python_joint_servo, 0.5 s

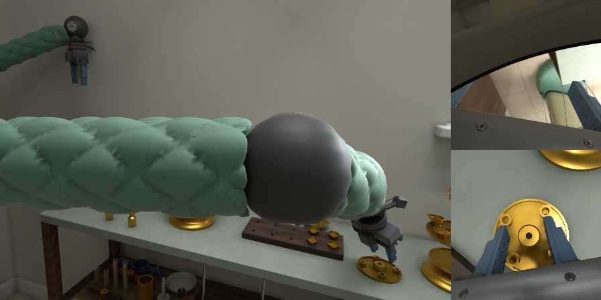R joints 102 55 -124 77 -102 42 45, 976 -593 55, 53 -13 -84, -23 -97 0, 43. L joints 125 81 -95 115 -71 114 -142, 561 520 431, 0 0 -100, 0 -100 0, 110. Torso joints 609. Base. Camera 150 -852 500, 65 72 -24, 75 -66 6
right.servo_j([1.786, 0.968, -2.161, 1.345, -1.778, 0.728, 0.785])
right.gripper.move(0.043)
left.servo_j([2.190, 1.406, -1.662, 2.004, -1.247, 1.990, -2.478])
left.gripper.move(0.110)
torso.move(0.609)
base.move(0.000, 0.000, 0.000)

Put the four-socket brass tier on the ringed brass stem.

right.servo_j([1.755, 0.961, -2.159, 1.334, -1.796, 0.705, 0.799])
left.servo_j([2.189, 1.405, -1.662, 2.003, -1.247, 1.989, -2.479])
